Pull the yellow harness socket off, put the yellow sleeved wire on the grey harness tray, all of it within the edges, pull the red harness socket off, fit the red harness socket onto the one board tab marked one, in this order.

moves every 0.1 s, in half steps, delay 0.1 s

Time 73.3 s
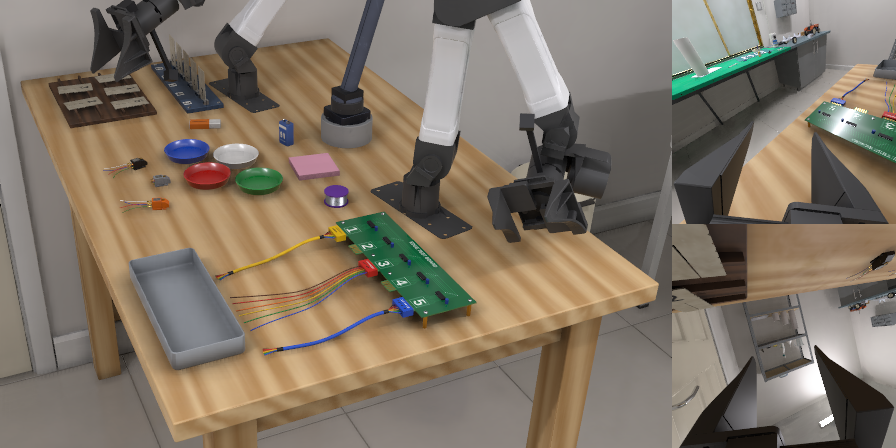C531 R389666671435533431570490430075 L567668531470525408413533537075

hold
L491500499501506496500
L475502495503516489500
L450502488503532476500
L422502484505550463496
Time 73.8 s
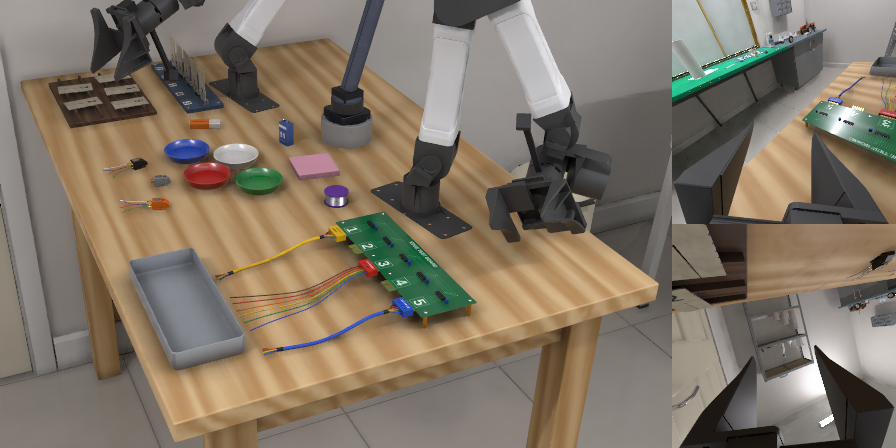C531 R389666671435533431570490430075 L565668531466526410416536542075

L400500483505562455500
L393500485505570448500
L392500490502572447500
L398502496500572446496
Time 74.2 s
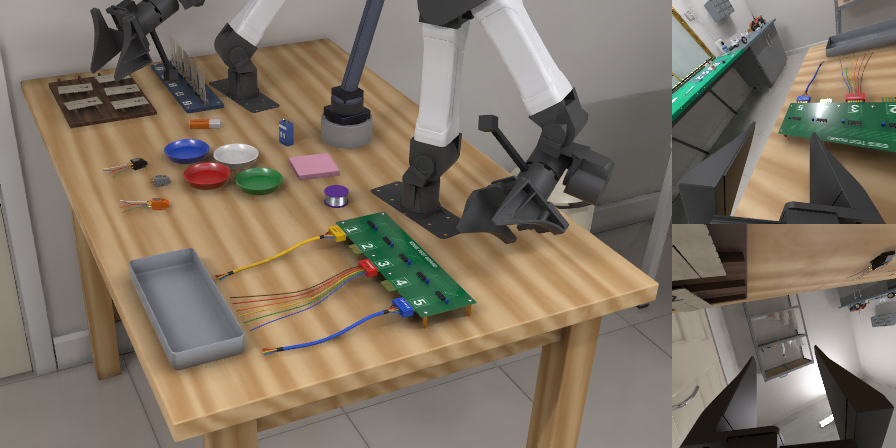C531 R389666671436533431570490430075 L548668528445540427448552568071

L401502506498574446500
L406502515495576449500
L413502523491576450500
L419502529488576454496
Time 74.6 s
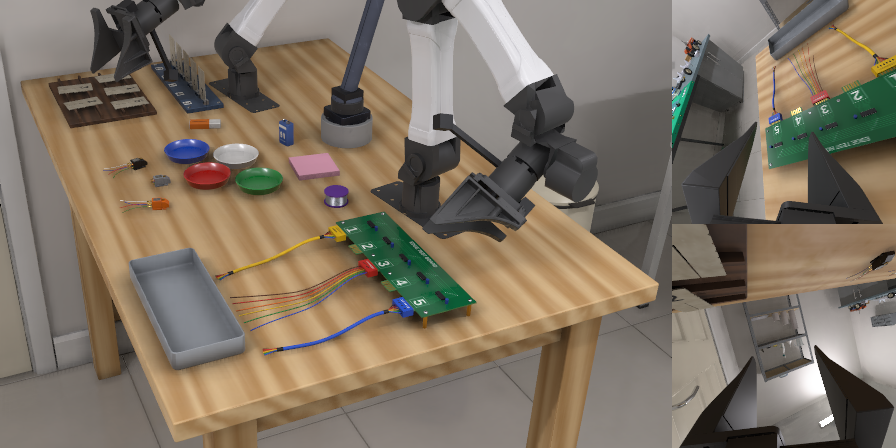C531 R389666671435533431570490430075 L531669530433558453499562578067

L427502533486576454500
L431502534484578455500
L438502536481578458500
L443500539479580458497
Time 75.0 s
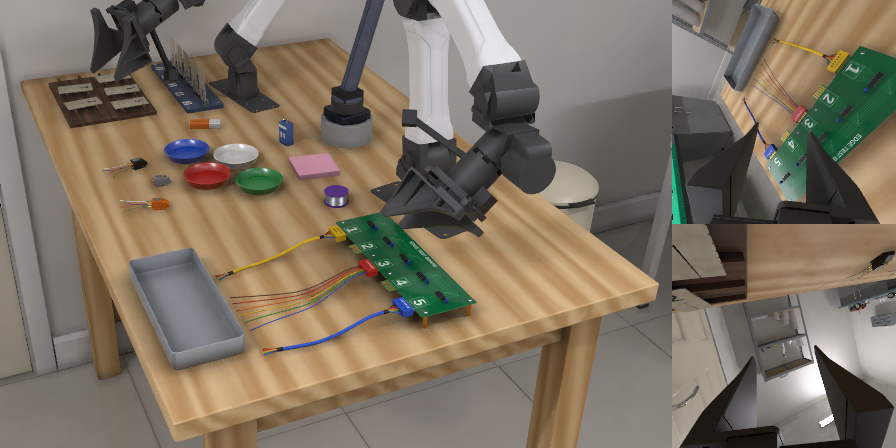C531 R389666671435533431570490430075 L519670536435573478548562562063

L450500541477578461500
L456502541476580463500
L462504541475580466500
L468504539473580467496
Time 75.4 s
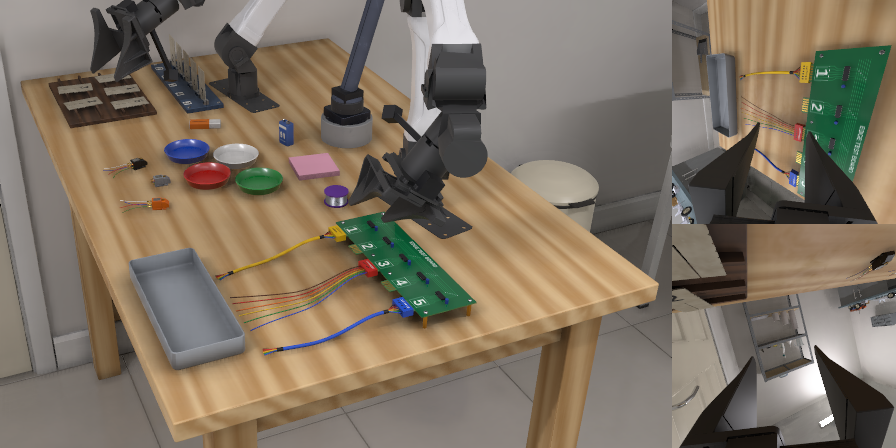C531 R389666671436533431570490430075 L510670543446584496582553522060

L473502540472580469500
L474502537470580472500
L475504535470580472500
L477504532470582472497
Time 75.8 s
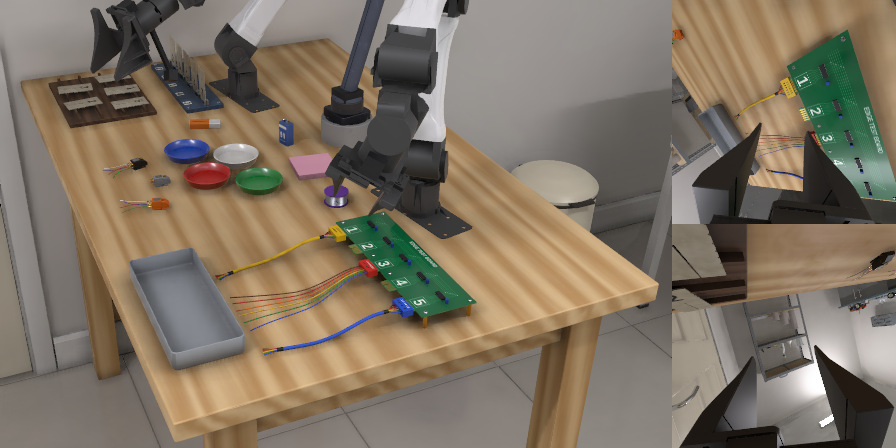C531 R389666671436533431570490430075 L506671549462592503589538473056

L480506529469582474500
L481508527469582476500
L482512524468580478500
L482516524470578478500
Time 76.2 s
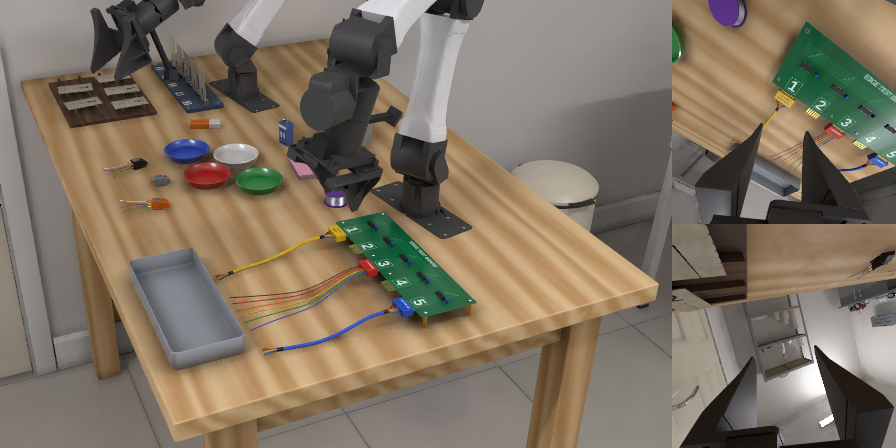C531 R389666671435533431570490430075 L502673554477597501568517429053

L488524521476564482500
L492536513485542486497
L496534508493522492497
L499524503497510497500
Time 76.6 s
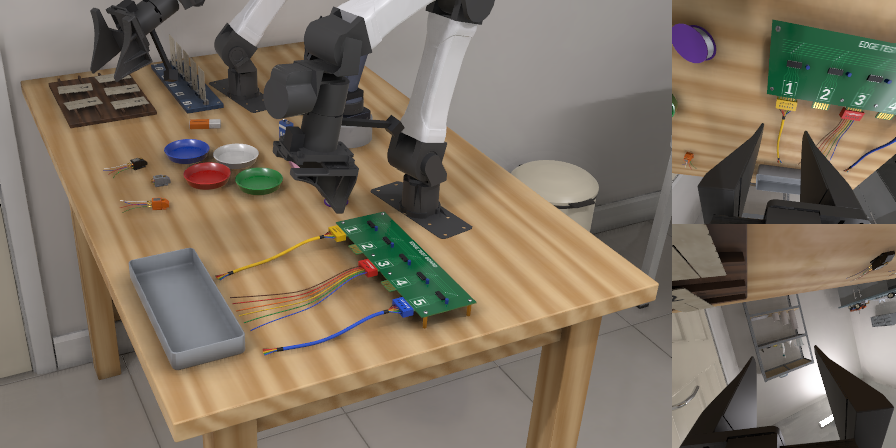C531 R389666671435533431570490430075 L500677557485599494541501409050

hold
hold
hold
L506516500501496496500
L508532500504490492500
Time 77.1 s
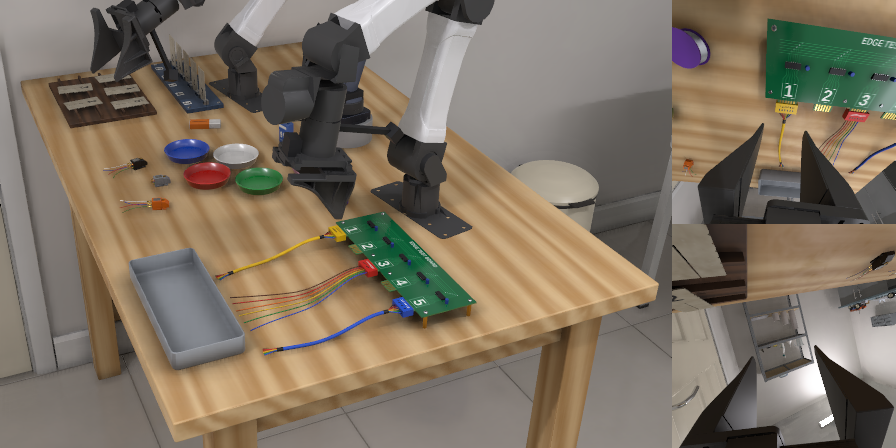C531 R389666671435533431570490430075 L500679558486599494539500408050

L511550503505486490500
L509558503505486490500
L509558501504490492500
L506548500
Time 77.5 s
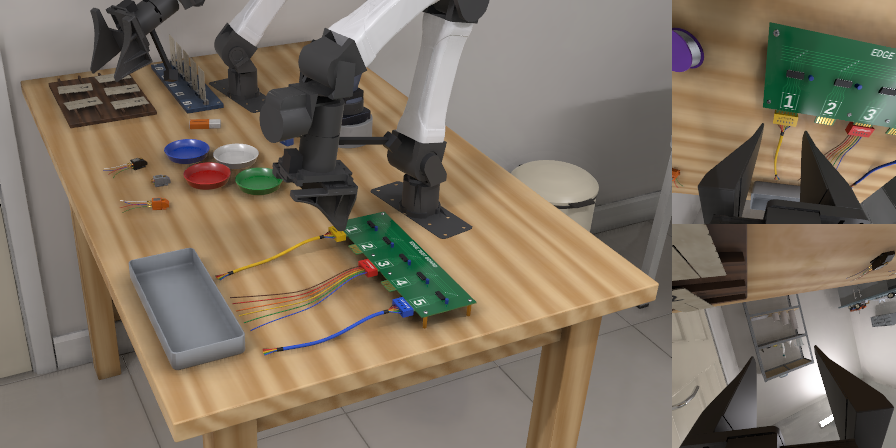C531 R389666671436533431570490430075 L501686558490599496545500411050

L504532501
hold
L504508499499498498500
L504504499499498498492
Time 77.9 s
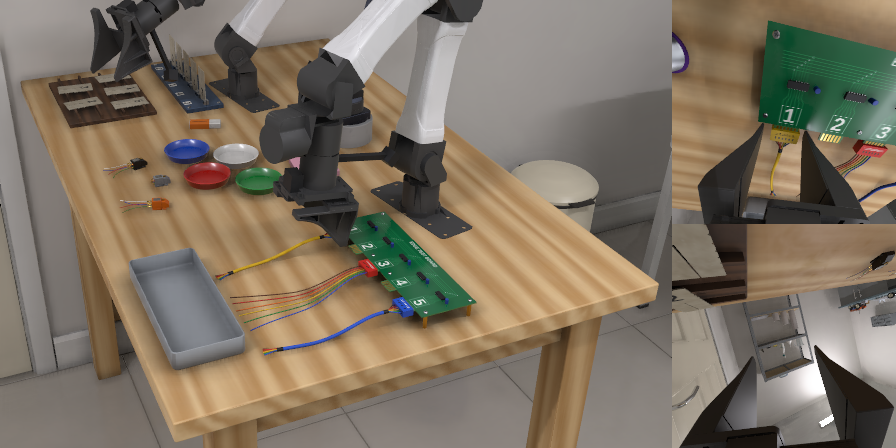C531 R389666671435533431570490430075 L501692558492600496546501411050

hold
hold
hold
L504504501499498498460
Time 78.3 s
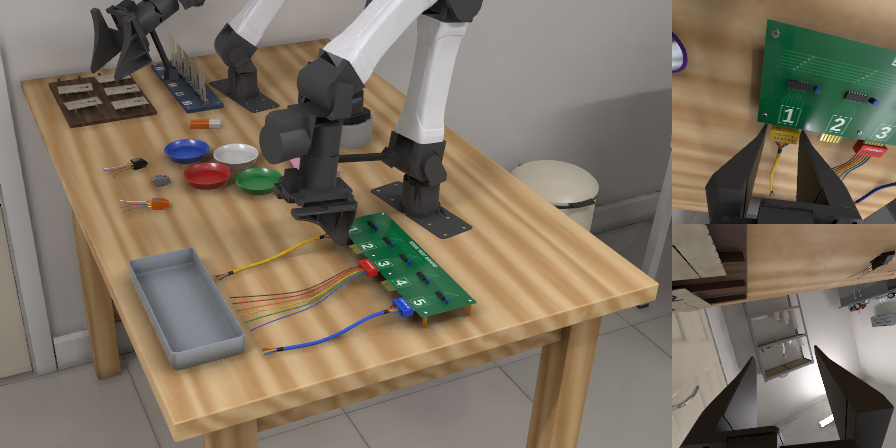C531 R389666671436533431570490430075 L501692558492600496546500411042

L504504501499498498460
L504504501501498497490
L504504501501498497490
L503504501499500498490
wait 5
L473496481493500511500
L442486461485500526500
L411478444476500539500
L380468424468502552500
L353458405459502565500
L329450388452504576500
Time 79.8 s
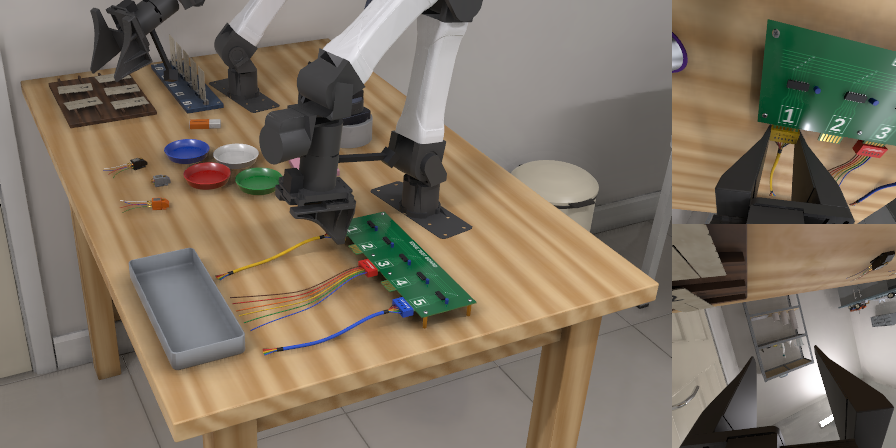C531 R389666671435533431570490430075 L500692558491599496546501411031

L326448386453504577500
L339450393455504571500
L432470456480502529500
L504502507501500497500
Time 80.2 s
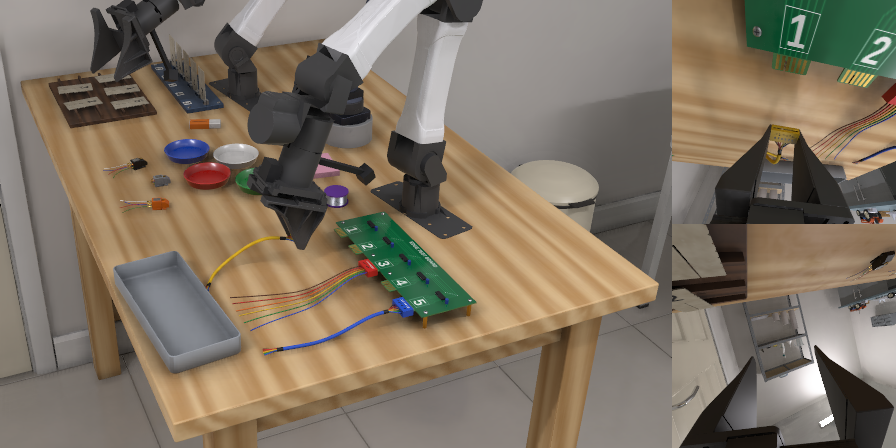C531 R389666671436533431570490430075 L483687546465592481546499411031

L522510518507498489500
hold
L506504506
L503504503502500499500
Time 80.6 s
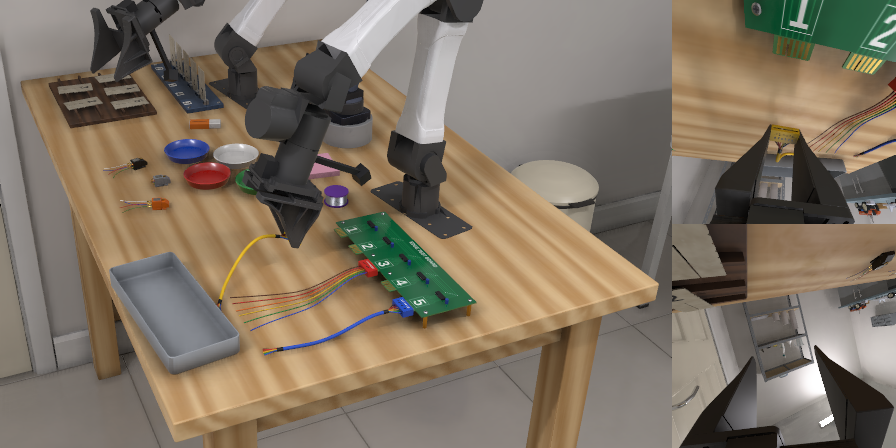C531 R389666671435533431570490430075 L484687547466592481546498411031

hold
hold
L497482499500494500500
L496458493503484501500
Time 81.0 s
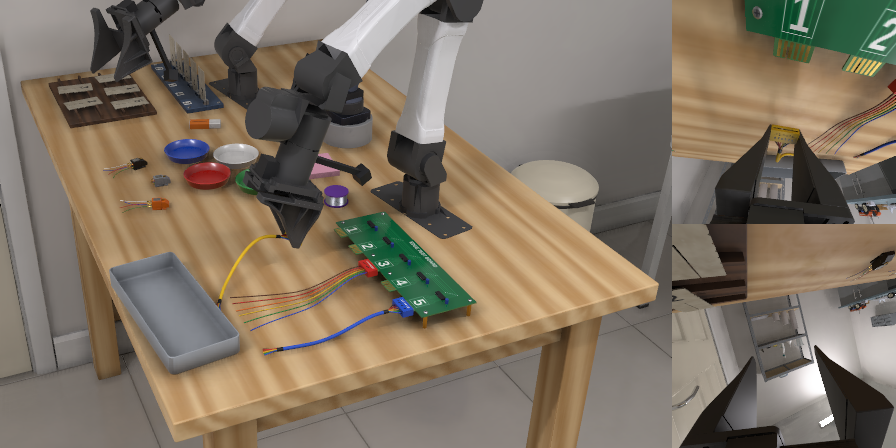C531 R389666671436533431570490430075 L484687547466592481546499411031

L493424490504472505500
L487400492506464506500
L486386490508458506500
L486384490510456505500
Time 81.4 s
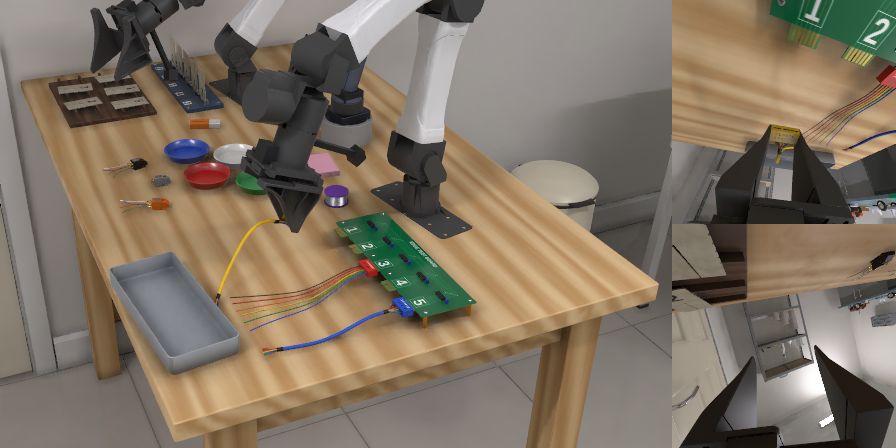C531 R389666671435533431570490430075 L483678546468593480557502418031

L483392486510456505500
L478404484512454505500
L467426481511454503500
L455446476509454503500
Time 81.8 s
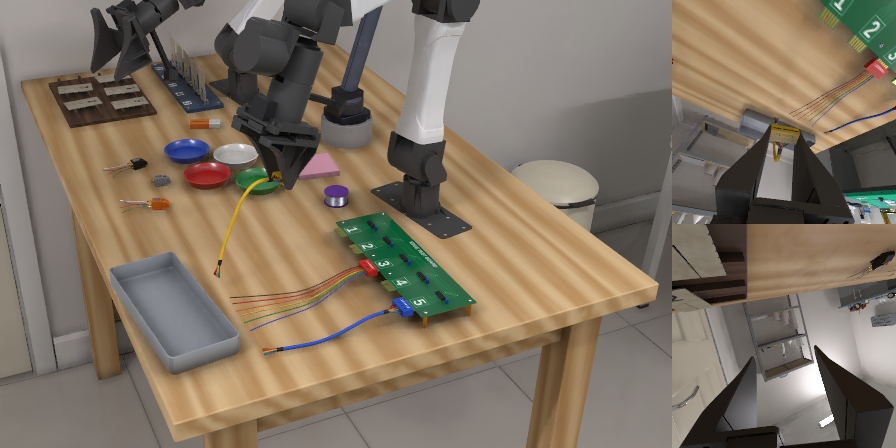C531 R389666671435533431570490430075 L480659544471593477576508435031

L446466469510454505500
L439478465510454505500
L432488463510456505500
L429494459510454505500
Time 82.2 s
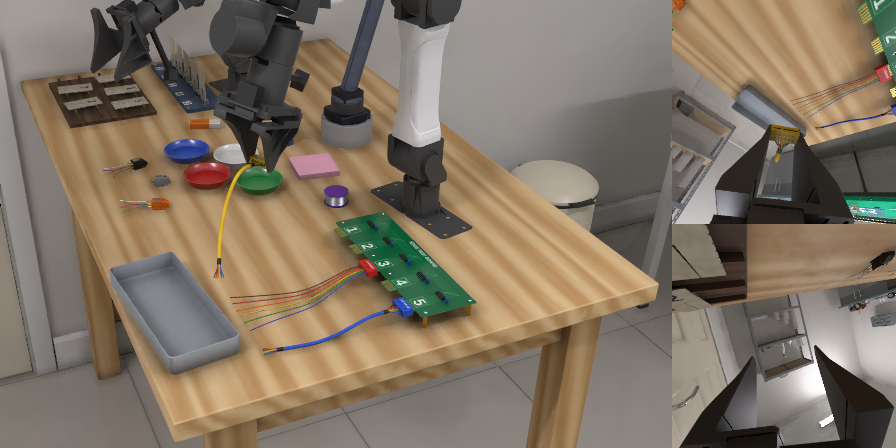C531 R389666671435533431570490430075 L471652540475594476590514459031

L428498457510454505500
L429500459510454505500
L429502461510456505500
L434502464509458503500
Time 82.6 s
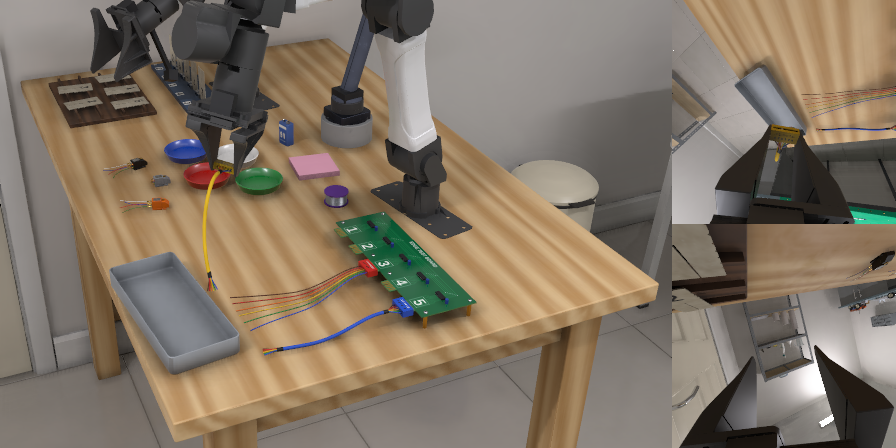C531 R389666671435533431570490430075 L459651533478594476597519485031

L444502469508464504500
L457502478505472503500
L475502487
L487502493
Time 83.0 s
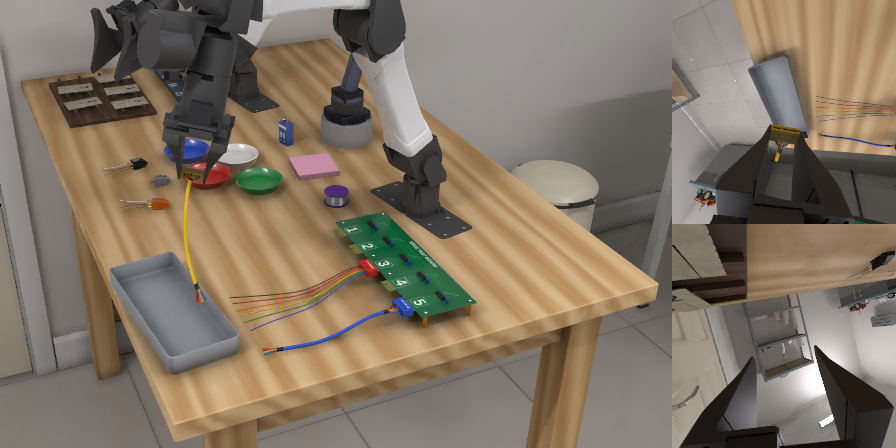C531 R389666671436533431570490430075 L450652528481595476597521507031

hold
hold
hold
hold
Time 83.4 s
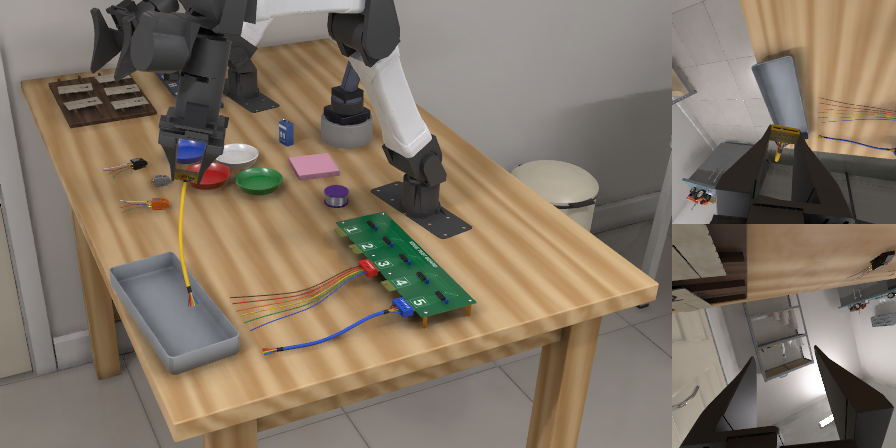C531 R389666671435533431570490430075 L448652528482595476597521510031

hold
hold
L503518495503498495500
L510538491507498489500
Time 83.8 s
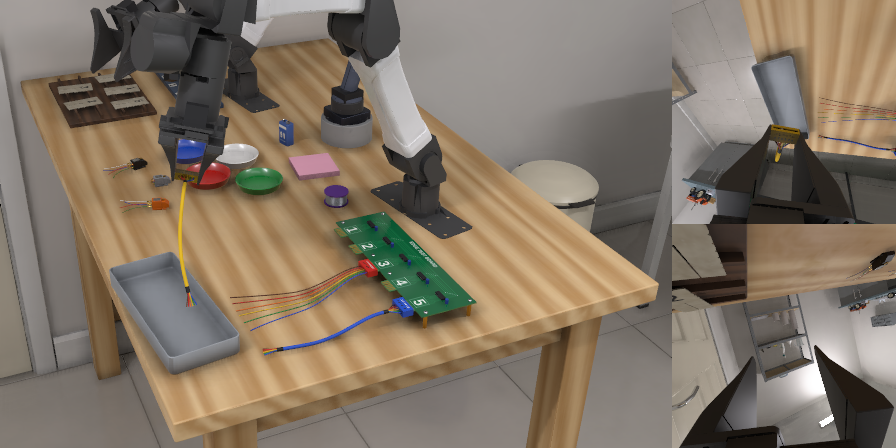C531 R389666671435533431570490430075 L448652528482595476597521510031

L508560487510498484500
L505574482512498484500
L488582487512498486500
L470584499513500490500
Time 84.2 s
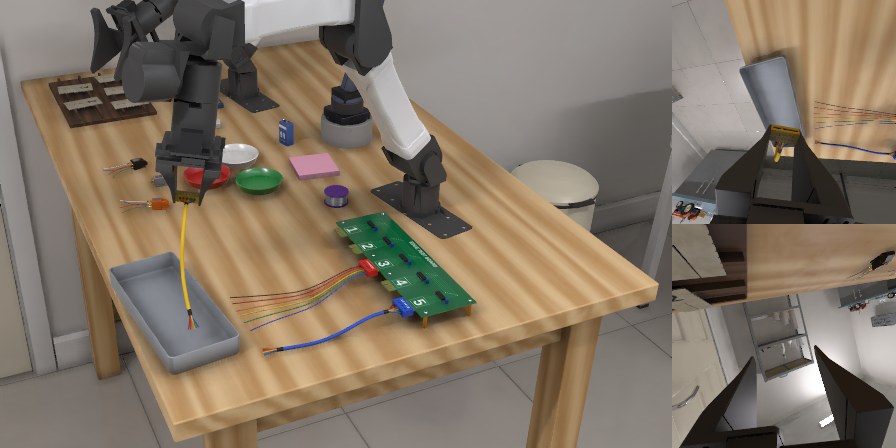C531 R389666671436533431570490430075 L449661526489597481598514512031

L456584507512500492500
L448578514513500494500
L447574519511500495500
L450570515511500496500
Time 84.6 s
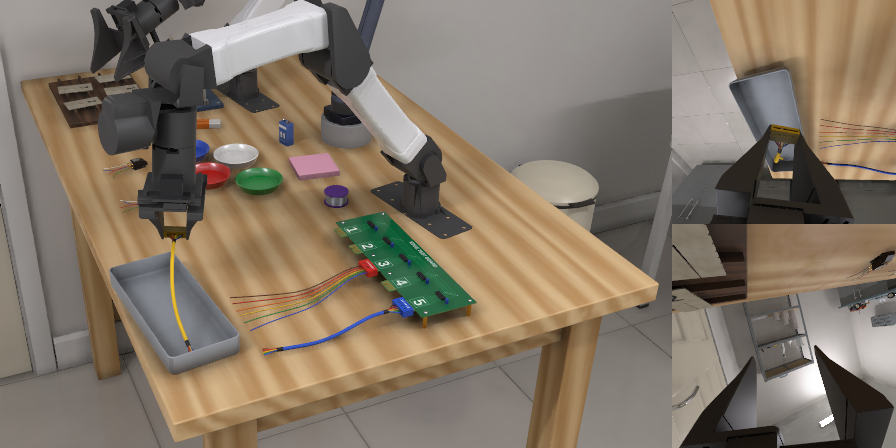C531 R389666671435533431570490430075 L442675527494599488599507513031

L460566512510500497500
L469564508510500497500
L474562504508500498500
L478560503508500498500
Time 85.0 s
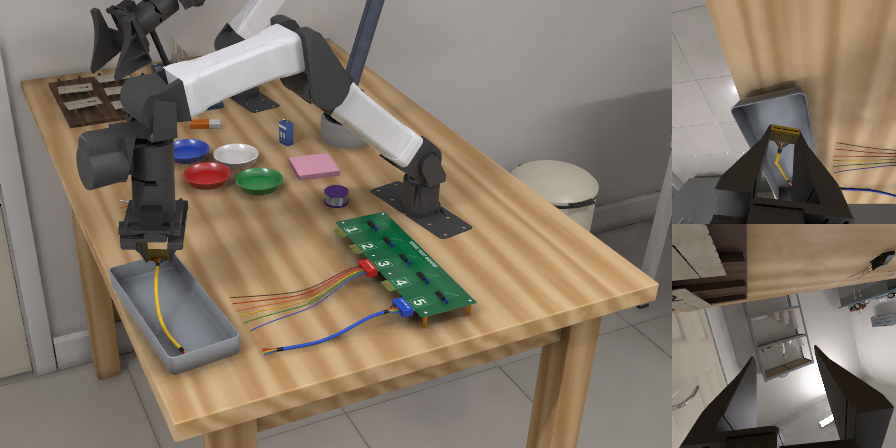C531 R389666671436533431570490430075 L436686529497600494599504513031

L482554502508500500500
L484546501
L487532504504500501500
L494518500502500499500
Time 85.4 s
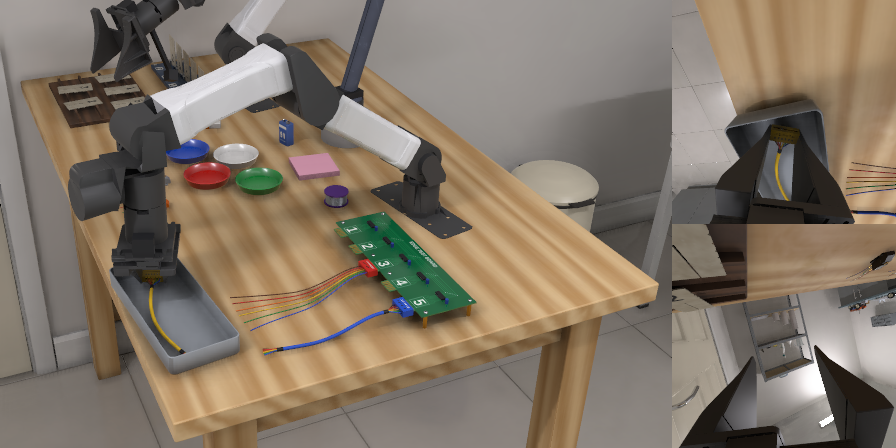C531 R389666671435533431570490430075 L433694530498600498599502513031

hold
hold
L494512502502500499511
hold
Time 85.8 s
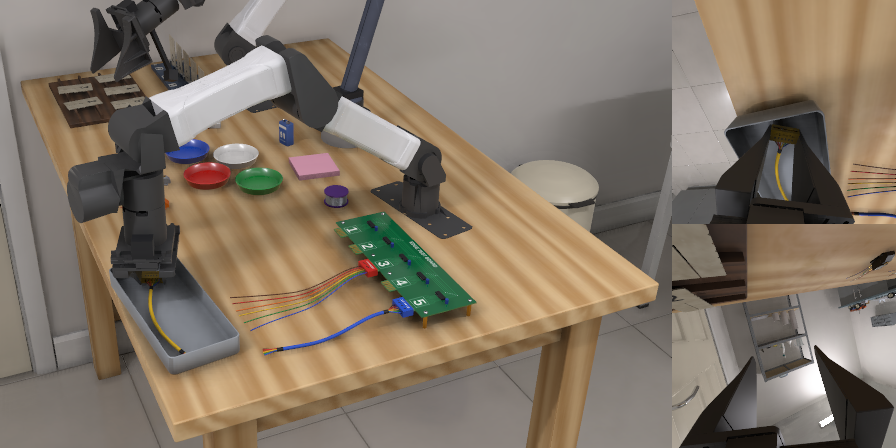C531 R389666671435533431570490430075 L433694529498600498599502513031

hold
hold
hold
L498514501502500499500
hold
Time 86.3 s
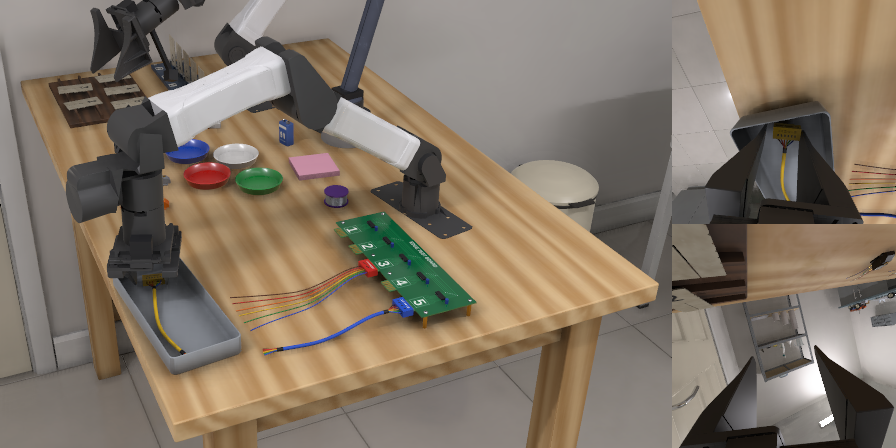C531 R389666671435533431570490430075 L433694529498600498599502513042

hold
L499490504
L503464503
L516434503499504503500
L529416506497512505500
L552422507501524504500
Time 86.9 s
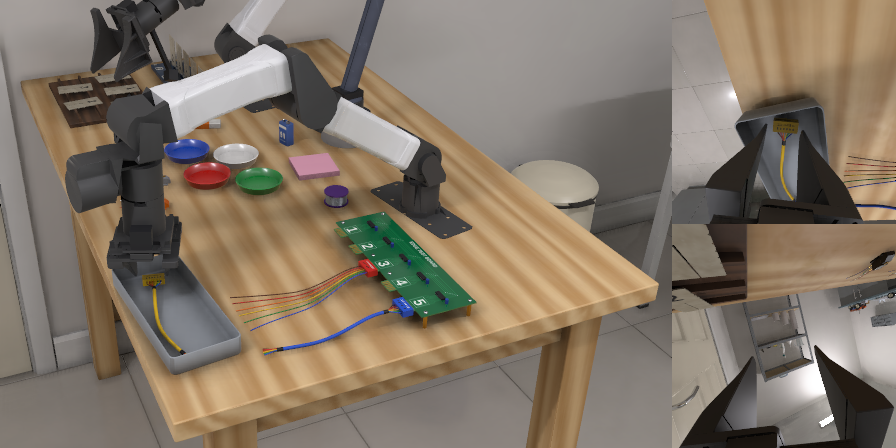C531 R389666671435533431570490430075 L434689529498600498599502513042

L573440507504534499503
L590464506508542493500
L597480508510546491500
L598488505510546491500
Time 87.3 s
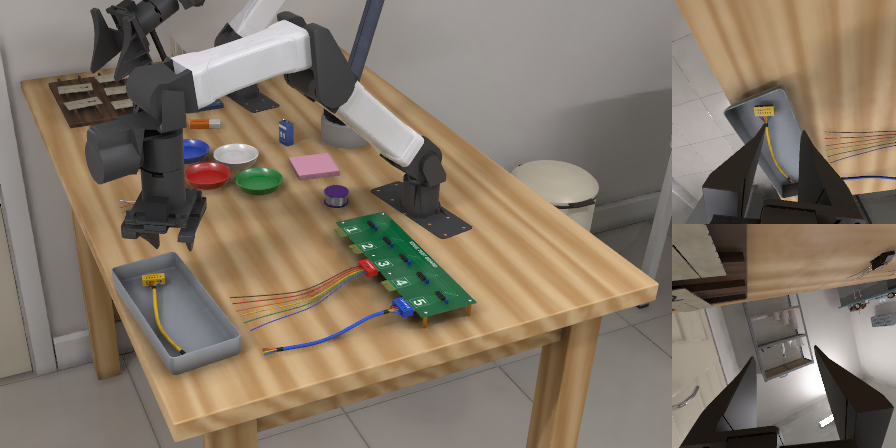C531 R389666671435533431570490430075 L445679530498600500600502496045

L597492503506546494500
L597492503505546496500
L597492503505546496503
L596490506505544496500
